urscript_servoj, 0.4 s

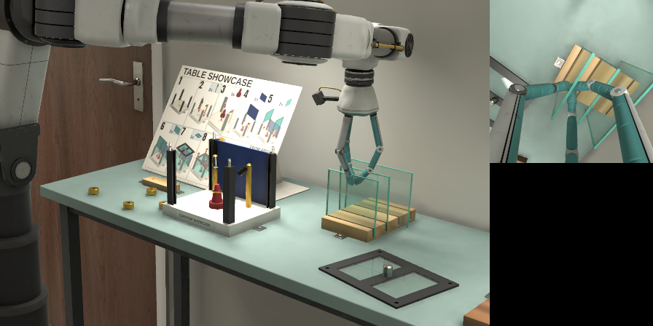R joints 85 59 -94 72 -90 81 -167, 583 -412 121, 0 0 -100, 100 0 0, 0, tips 0 -8 199, 4 4 200, -4 4 199. Torso joints 456. Base. Camera -795 -1332 637, 72 64 -28, 67 -74 1
servoj([1.4823, 1.0331, -1.6445, 1.2521, -1.5744, 1.4103, -2.9157])
rq_move(255)
set_thumb([0.000, -0.008, 0.199])
set_index([0.004, 0.004, 0.200])
set_middle([-0.004, 0.004, 0.199])
set_torso([0.456])
set_base([0.000, 0.000, 0.0000])

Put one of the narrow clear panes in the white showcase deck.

servoj([1.4959, 1.0366, -1.6401, 1.2601, -1.5737, 1.4274, -2.9118])
rq_move(192)
set_thumb([0.000, 0.020, 0.187])
set_index([-0.027, -0.016, 0.181])
set_middle([0.026, -0.016, 0.181])
set_base([0.000, 0.000, -0.0001])
